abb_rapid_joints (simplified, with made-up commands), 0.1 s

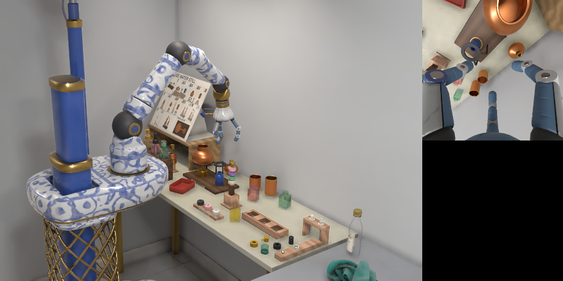R joints -2 38 14 91 -15 49 8, 582 92 211, 9 -4 -100, 97 24 8, 78, tips 0 -47 146, 41 23 146, -41 23 146. Torso joints 495. Base. Camera -832 -1779 996, 55 77 -32, 82 -58 1
MoveAbsJ [-2.1,37.6,13.5,90.5,-15.4,49.3,8.5], v10, fine, tool0;
g_MoveTo 77.6;
Set_thumb [0.0,-46.8,146.2];
Set_index [40.6,23.3,146.4];
Set_middle [-40.6,23.3,146.4];
Set_torso [494.5];
Set_base [0.0,0.0,0.0];

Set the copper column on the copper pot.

MoveAbsJ [3.1,41.8,13.4,84.6,-14.2,51.8,2.4], v300, fine, tool0;
g_MoveTo 78.0;
Set_index [40.6,23.2,146.4];
Set_middle [-40.9,23.4,146.4];
Set_base [-0.1,0.0,0.0];
